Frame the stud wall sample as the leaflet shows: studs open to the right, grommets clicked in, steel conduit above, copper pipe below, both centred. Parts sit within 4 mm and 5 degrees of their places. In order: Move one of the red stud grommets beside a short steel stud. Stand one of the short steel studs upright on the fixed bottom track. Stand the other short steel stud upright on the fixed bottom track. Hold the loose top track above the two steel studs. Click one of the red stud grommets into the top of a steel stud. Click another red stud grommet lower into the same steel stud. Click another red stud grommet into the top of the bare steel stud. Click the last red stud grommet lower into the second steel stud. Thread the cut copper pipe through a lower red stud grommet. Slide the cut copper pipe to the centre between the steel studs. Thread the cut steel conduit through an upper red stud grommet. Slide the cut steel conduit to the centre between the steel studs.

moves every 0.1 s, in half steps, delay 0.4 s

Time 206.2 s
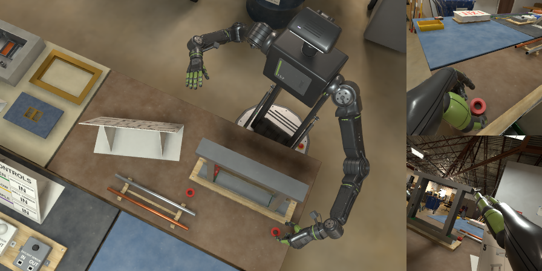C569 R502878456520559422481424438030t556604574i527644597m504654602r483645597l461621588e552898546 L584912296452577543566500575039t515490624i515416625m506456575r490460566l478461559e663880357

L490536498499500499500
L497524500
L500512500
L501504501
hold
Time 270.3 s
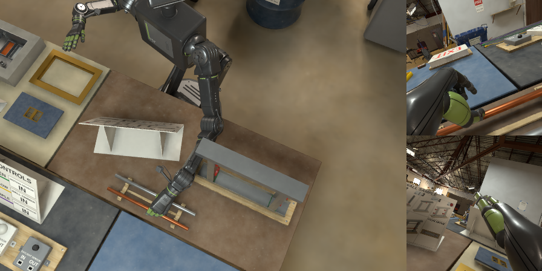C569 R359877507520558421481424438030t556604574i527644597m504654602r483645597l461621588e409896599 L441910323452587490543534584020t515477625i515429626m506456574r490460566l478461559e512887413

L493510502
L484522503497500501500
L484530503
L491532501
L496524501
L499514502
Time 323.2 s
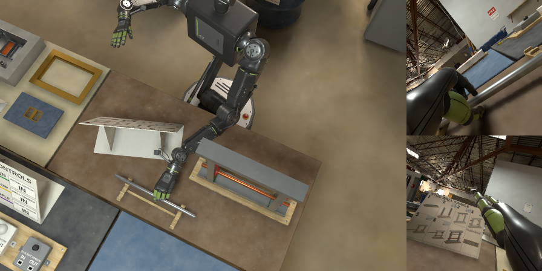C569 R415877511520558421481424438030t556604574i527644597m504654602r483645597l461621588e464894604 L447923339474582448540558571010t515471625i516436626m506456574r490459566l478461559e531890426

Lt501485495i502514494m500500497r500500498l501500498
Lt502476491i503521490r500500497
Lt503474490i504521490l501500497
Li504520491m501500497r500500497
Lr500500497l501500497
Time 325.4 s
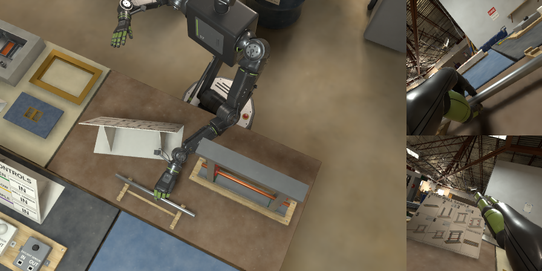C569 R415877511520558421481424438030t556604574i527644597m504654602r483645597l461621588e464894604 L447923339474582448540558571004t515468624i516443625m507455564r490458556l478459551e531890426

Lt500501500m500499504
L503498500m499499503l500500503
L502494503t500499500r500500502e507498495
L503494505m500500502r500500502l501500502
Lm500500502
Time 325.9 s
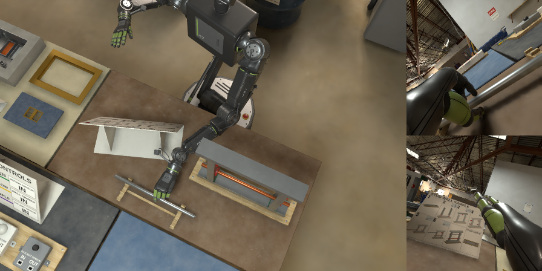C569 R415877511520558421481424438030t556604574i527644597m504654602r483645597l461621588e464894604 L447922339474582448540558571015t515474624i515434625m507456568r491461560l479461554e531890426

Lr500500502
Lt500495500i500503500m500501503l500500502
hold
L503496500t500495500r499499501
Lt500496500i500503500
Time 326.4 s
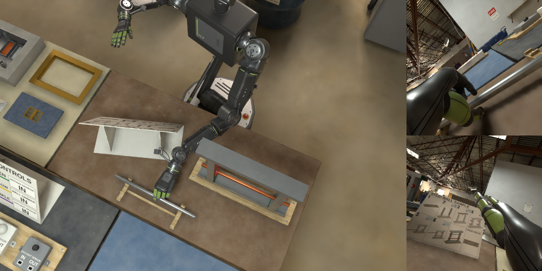C569 R415877511520558421481424438030t556604574i527644597m504654602r483645597l461621588e464894604 L447922340474582448540558571015t515474624i515432625m506455572r491460564l479461558e532890426

Lt500495500i500503501
Lt500498500i500503501
Lt500501500i500504500
Lt500495498i500505498l500500499
Lt501485495i502513495m500500497r500500498l500499498
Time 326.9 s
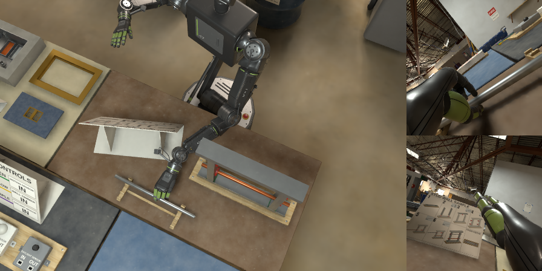C569 R415877511520558421481424438030t556604574i527644597m504654602r483645597l461621588e464894604 L447922340474582448540558571007t515468625i515436625m506456574r490460566l479461560e532890426

Lt502475491i503520492r500500497l501500497
Lt502474490i504522491m500500497l501499497
Lm500500497r500500497
Li504522491m500500497r500500497l501499497
Lm500500497
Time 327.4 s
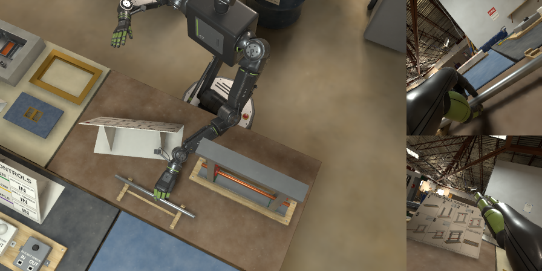C569 R415877511520558421481424438030t556604574i527644597m504654602r483645597l461621588e464894604 L447922339474582448540558571004t515466624i515439625m506456572r490460565l479461558e532890426

Lm500500497r500500497l500500498
Lt502482494i503517494
Lt501494498i501506498m500500501r500499500
Lt500501500i500499500r500500502l500500501
Lt500503500i500497500
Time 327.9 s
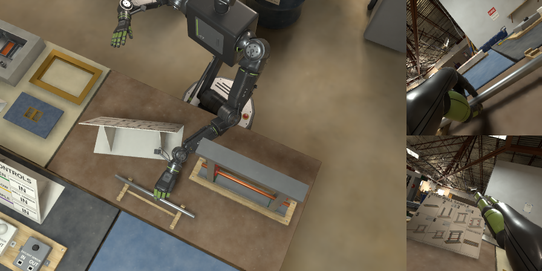C569 R415877511520558421481424438030t556604574i527644597m504654602r483645597l461621588e464894604 L448922340474582448540558571003t515466624i515439625m507456569r490460561l479460555e533890426

hold
hold
Li499500500
L502500499i500501500
L500502497
L502500499
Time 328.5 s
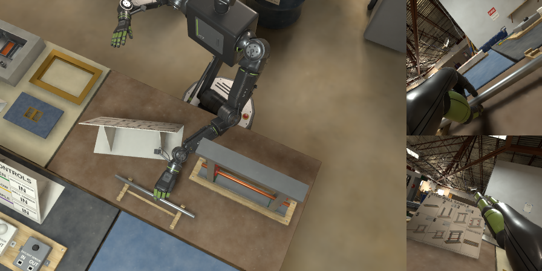C569 R415877511520558421481424438030t556604574i527644597m504654602r483645597l461621588e464894604 L447922340474582448540558571008t515469624i516436625m507456569r490460562l478460555e532890426

hold
Lt500495500i500503500m500501505r500500505l501501504
hold
Lt499500500i500504500
Lt500495499i500504499r500500501
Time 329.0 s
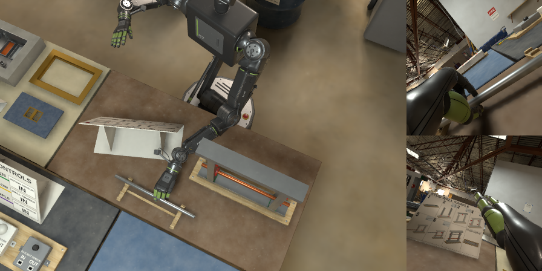C569 R415877511520558421481424438030t556604574i527644597m504654602r483645597l461621588e464894604 L447922339474582448540558571008t515469624i516437625m507456569r490460562l478460555e532890426

Lt501486495i502513495m500500498r500500497l500499498
Lt503477491i504520491m500500497l500500497
Lt503476490i504521491r500500497
Li503521492m500500497r500500497l501499498
Lt502477491m500500497r500500497l501499498
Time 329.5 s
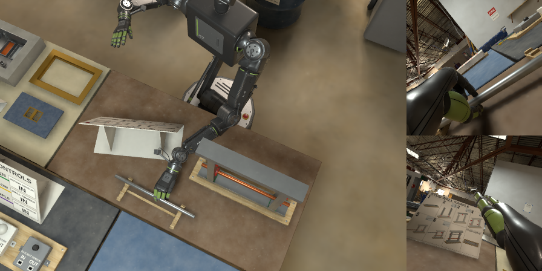C569 R415877511520558421481424438030t556604574i527644597m504654602r483645597l461621588e464894604 L447922339474582448540558571005t515468625i515439625m507457574r490460566l479461559e532890426

Lm500500497l501499498
Li504522491m500500497r500500497l500500498
hold
L503490500m500500497r500499497l500500498
L503482500
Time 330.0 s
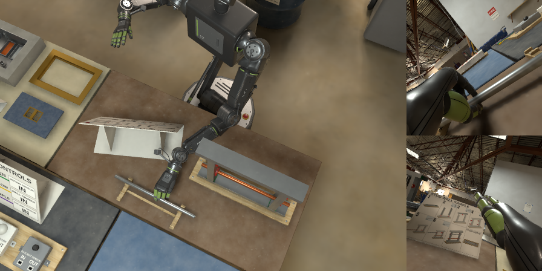C569 R415877511520558421481424438030t556604574i527644597m504654602r483645597l461621588e464894604 L447922339474582448540558571003t515466624i515439625m507457569r490460561l479460555e532890426

L503468500m500500497r500499498l500499498
L503454500
L502442496
L501436487498500501500m500499498r499499499l500499499
L502432472496500501500
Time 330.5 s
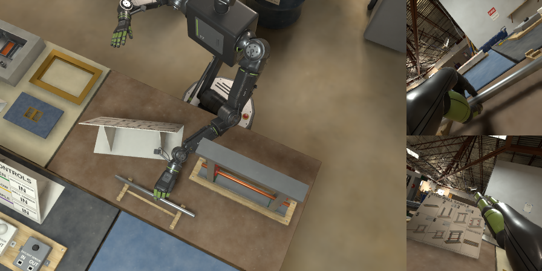C569 R415877511520558421481424438030t556604574i527644597m504654602r483645597l461621588e464894604 L447920339474582448540558571003t515466624i516440625m507456566r490459558l479460552e533890425

L501430456493498500500
L500432444493498500500t505477491r500498499
L499430440494498499500
L501430453499496496500
L499430474504496492500
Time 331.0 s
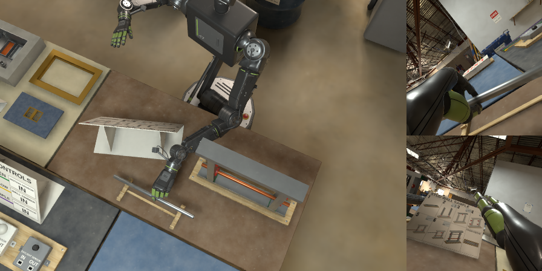C569 R415877511520558421481424438030t556604574i527644597m504654602r483645597l461621588e464894604 L447902333475580445539560569003t514466624i516439625m507455563r490458556l478458551e532883420

L498430497511496488500
L495430518517496483500
L494432533522496479500
L496430539524494478500
L502428540522494482500
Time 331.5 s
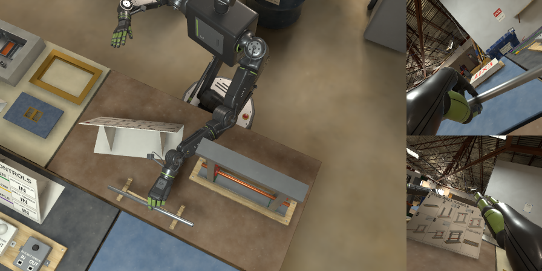C569 R415877511520558421481424438030t556604574i527644597m504654602r483645597l461621588e465894604 L446884322482582446541556572004t514466624i516439625m507455562r490457556l478458551e525867414

L508426539518492487500
L517420532510488493500
L524416524504486499500e497462495
L533412519497484507500e509474489
L540406516491482509500
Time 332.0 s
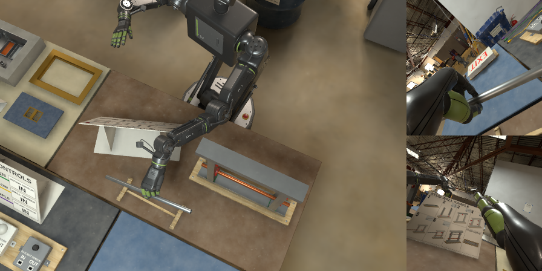C569 R415877511520558421481424438030t556604574i527644597m504654602r483645597l461621588e465894604 L446868331499592461545535582004t514466624i516439625m507455562r490457556l478458551e518855413

L544406513488480511500
L545404512486480515500
L545406512486480515500
L545406512485478513500
L544404511485478513500
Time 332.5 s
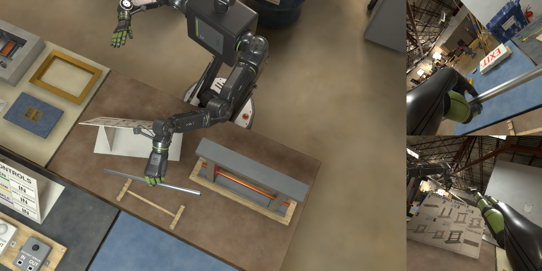C569 R415877511520558421481424438030t556604574i527644597m504654602r483645597l461621588e465894604 L455841337501591459529539587004t514466624i516439625m507455562r490457556l478458551e519846411

L542406512485480513500
L540418511486482512500
L533430509488486511500
L523450505493490507500
L515470504496494505500t505477491
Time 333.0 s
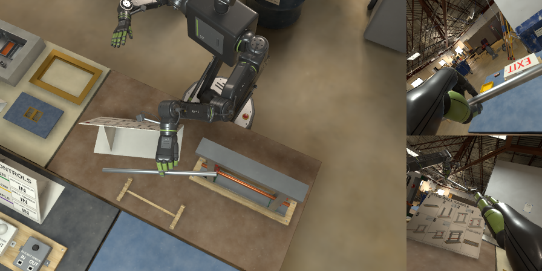C569 R415877511520558421481424438030t556604574i527644597m504654602r483645597l461621588e465894604 L465818339499585447508553585004t514466624i516439625m507455562r490457556l478458551e520841410

L508486501
L506494501498498501500
hold
L504498502500500500500
hold
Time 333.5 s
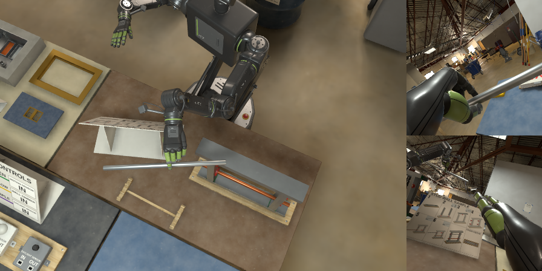C569 R415877511520558421481424438030t556604574i527644597m504654602r483645597l461621588e464894604 L471804341498581441495559581004t515466624i516439625m507455562r490457556l478458551e521834409

L503496500 B499503500
B498509500
B496515500
B494521500
B493527500
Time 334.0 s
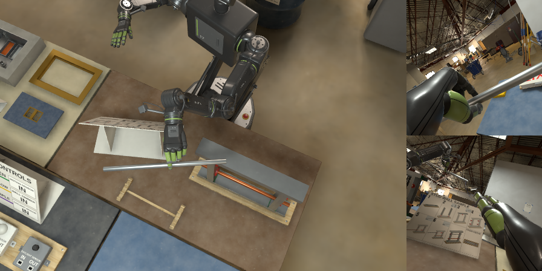C569 R415877511521558421481424439030t556604574i527644597m504654602r483645597l461621588e465894604 L471804341499580441495559580004t515466624i516439625m507455562r490457556l478458551e521834409

B491533499
B490538499
B489543500
B487547500
B486552500
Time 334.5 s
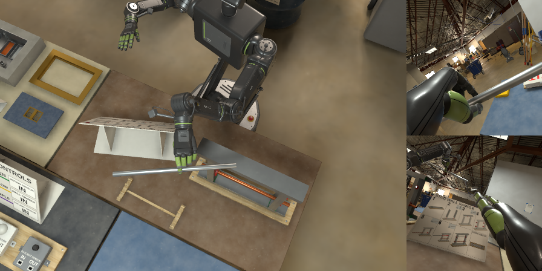C569 R425877506520558421481424438030t556604574i527644597m504654602r483645597l461621588e473894600 L481804335499580441495559580004t515466624i516439625m507455562r490457556l478458551e529834405

B485556499
B484559499
B483562500
B483565500
B482567499
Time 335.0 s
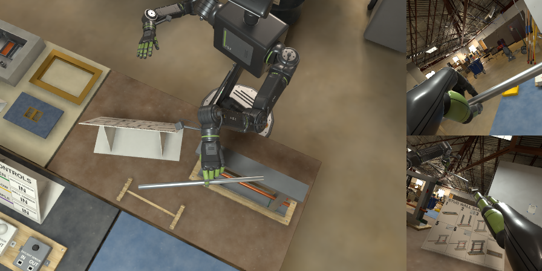C569 R449877494520558421481424439030t556604574i527644597m504654602r483645597l461621588e496894588 L505804323499580441495559580004t515466624i516439625m507455562r490457556l478458551e552834393

B482568499
B482568499
B481569499
B481570500
B482568500
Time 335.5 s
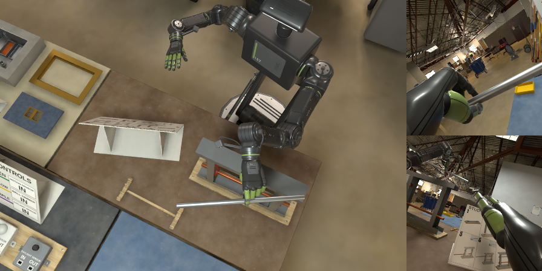C569 R482877477520558421480424439030t556604574i527644597m504654602r483645597l461621588e529894572 L537804306498580441495559580004t515466624i516439625m507455562r490457556l478458551e584834377

B482567499
B482565499
Lt506477491 B483563500
B484560500
B485556499
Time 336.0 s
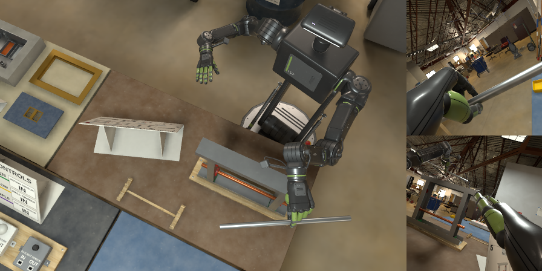C569 R517877460520558421480424439030t556604574i527644597m504654602r483645597l461621588e564894554 L572804289498580441495559580004t515466624i516439625m507455562r490457556l478458551e619834359

B486551499
B487548500
B489544500
Lt502477491 B490538499
B491533499
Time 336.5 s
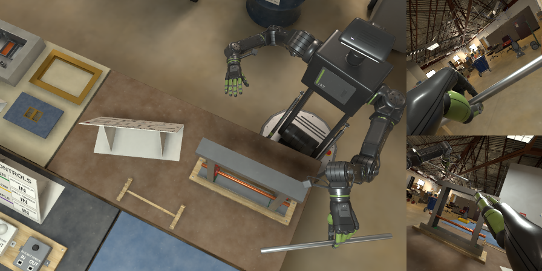C569 R551877443520558421480424439030t556604574i527644597m504654602r483645597l461621588e601894535 L605804271498581441496559581004t517466624i516440625m507455562r490457556l478458551e655834340

B493527500
B494521500
B496515500
B498509500
hold
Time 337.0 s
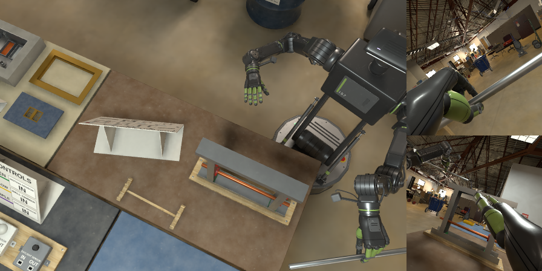C569 R568877433519558421480424439030t556604574i527644597m504654602r483645597l461621588e617894527 L622804262498581441496559581004t517466624i516440625m507455562r490457556l478458551e671834332

hold
L499496506
hold
hold
hold
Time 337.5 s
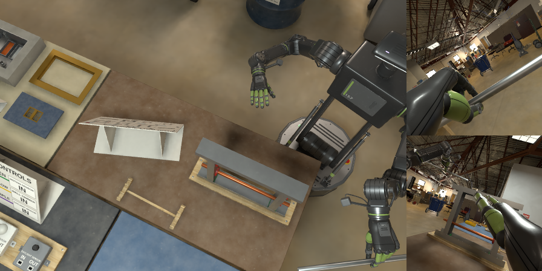C569 R573877431520558421480424439030t556604574i527644597m504654602r483645597l461621588e623894524 L627804260498581441496559581004t516466624i516440625m507455562r490457556l478458551e677834328

hold
hold
R500498500
R495494496500500497500 L502506503496500501500
R485490489500502493500 L502518503491502501500
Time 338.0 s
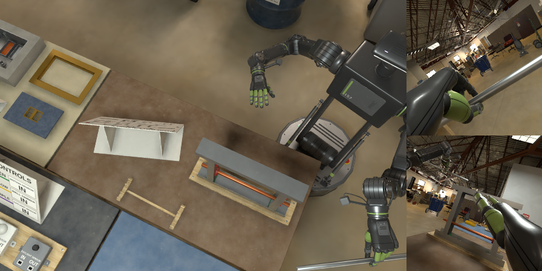C569 R573877431520558421480424439030t556604574i527644597m504654602r483645597l461621588e623894524 L627804260498580441496559580004t516466624i516440625m507455562r490457556l478458551e677834328

R466484477498502484500 L500538503483504500500
R449476467496502478500 L496554505476506500500
R432470458497504472500 L493570507470508499500
R423466452497506468500e412468480 L494578509467508499500t502477492
R422464450497506465500 L494584509466508500500
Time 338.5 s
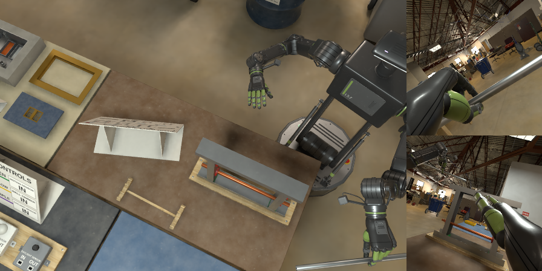C569 R570876429522557421476424439030t556604574i527644597m504654602r483645597l461621588e621894523 L627807260497577437496563577004t516466624i516440625m507455562r490457556l478458551e678838328

R422464450498506467500 L497582510465508503500
R421464449498506467500 L501580514467510502500e563572509
R424464449495506466500 L507576520468512501500e566560509
R422464450495508466500 L518570529474514502500e571556513
R421466449497506465500 L531564539477514502500e578550515
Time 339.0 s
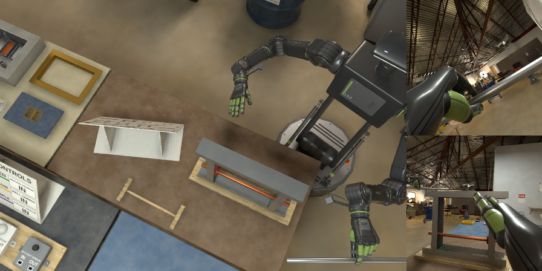C569 R550868417535547419453434442030t556604574i527644597m504654602r483645597l461621588e599887518 L624827262491555417502583555004t515466624i516440625m507455562r490457556l478458551e690863327

R423466447497506465500 L542556551481516504500e589542517
R424464446498506467500 L552552559485520503500t505476490
R427464444498508467500 L562548566488520504500
R432464440497508465500 L566544571490520503500
R440462434497506465500 L563542570490520503500e606496524
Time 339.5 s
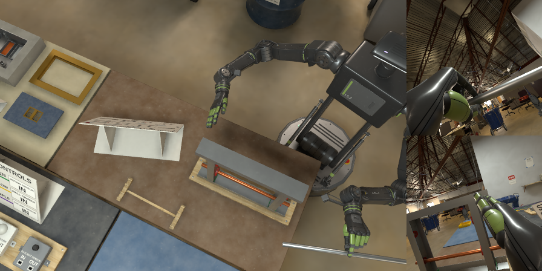C569 R527858403544531416431452446030t556604574i527644597m504654602r483645597l461621588e579878505 L627847270479531407506595531004t514467624i516440625m507455562r490457556l478458551e710880330

R447460427498506467500 L557538565491520504500e594486521
R457460420498506467500 L530526552495514504500
R468460417498506467500 L501516539497506502500
R479464424499506471500 L486504522t506477491
R496474436499506478500 L484500512500500500500
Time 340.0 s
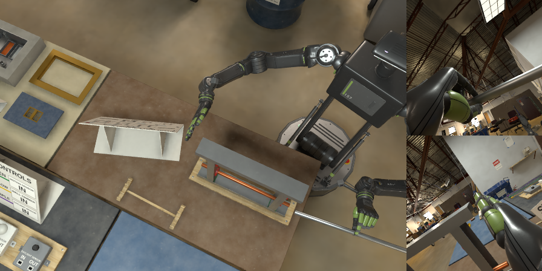C569 R508848387547514413416476451030t556604574i527644597m504654602r483645597l461621588e566870483 L643860289460520411508598519004t514466624i516440625m507455562r490457556l478458551e739885337

R518482453501504487500 L490496507
R535490470
R533494484499500498500
R521498492 L504496502
R510498497
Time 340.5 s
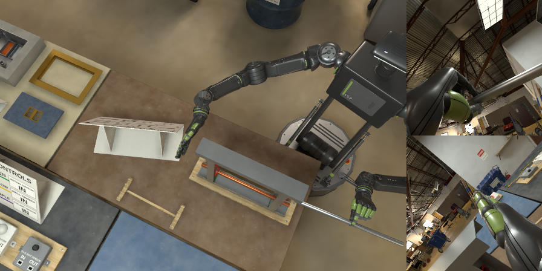C569 R501839367545501411411499455030t556604574i527644597m504654602r483645597l461621588e562860463 L641864297455518413508598516004t515467624i516440625m507455562r490457556l478458551e743887340

R504498499
hold
hold
hold
hold
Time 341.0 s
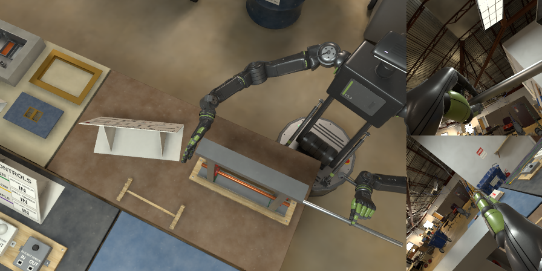C569 R506839363545500411411500455030t556604574i527644597m504654602r483645597l461621588e562862464 L642863297455518413508598516004t515467624i516440625m507455562r490457556l478458551e743888340

hold
hold
hold
R506498501 L500500503
L498500504
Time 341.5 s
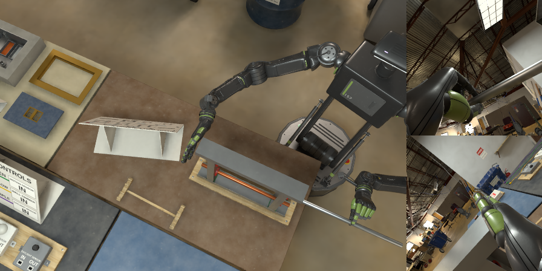C569 R506839363545500411411500455030t556604574i527644597m504654602r483645597l461621588e562862464 L642863297455518413508598516004t515467624i516440625m507455562r490457556l478458551e743887340

R507498500 L494498505501500504500
R509496499 L487498507502500506500
R512496499 L484500509504500505500
R516496498 L483500510502500503500
R516496498e499498508 L484500509502500503500
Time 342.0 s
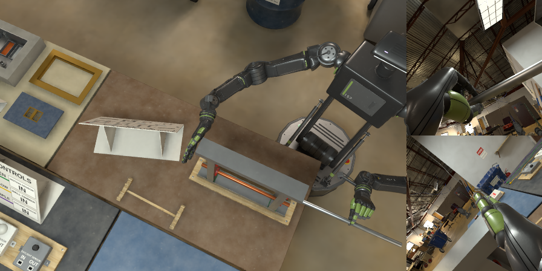C569 R507839363545500411411500455030t556604574i527644597m504654602r483645597l461621588e562862464 L641864297455518413508598516004t515467624i516440625m507455562r490457556l478458551e742888340

R512496499 L487498507
R507496500 L492498506
R507496500 L495498506
L498498504
L500496503
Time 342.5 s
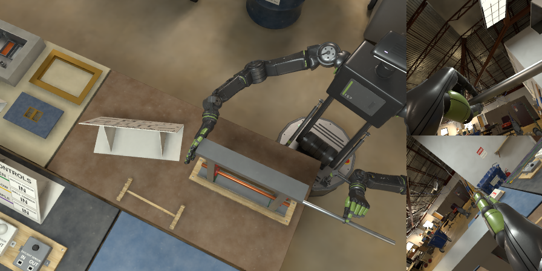C569 R509838362545500411411500455030t556604574i527644597m504654602r483645597l461621588e562863466 L636864299454518413504598519004t515467624i516440625m507455562r490457556l478458551e736892341

L501496502
hold
hold
hold
L503498500
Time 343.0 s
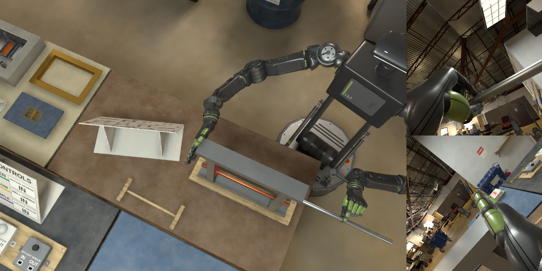C569 R510838362545500411411500455030t556604574i527644597m504654602r483645597l461621588e562863467 L634864300454518413504598518004t515467624i516440625m507455562r490457556l478458551e734893342

R504498499
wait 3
L500498503
L495498506
L485496511
L476496515
L461498521e455510503
L448500527500500500500e440512506
L439500532e431516510
